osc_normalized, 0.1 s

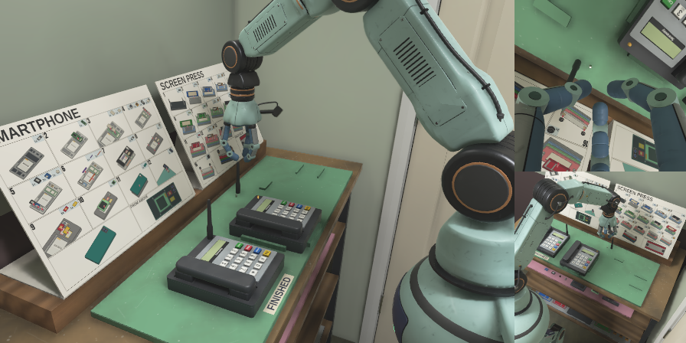R 485 -239 144, -1 0 -100, 2 100 0, 20, tips 0 -19 145, 15 8 145, -15 9 145. Base. Camera 150 642 526, 29 -86 -41, -95 -32 2

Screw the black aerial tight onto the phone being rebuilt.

[0.042, -0.057, -0.016, 0.002, 0.001, 0.006, 0.62, 0.000, 0.000, 0.000, 0.000, 0.000, 0.000, 0.000, 0.000, 0.000, 0.000, 0.000, 0.000]
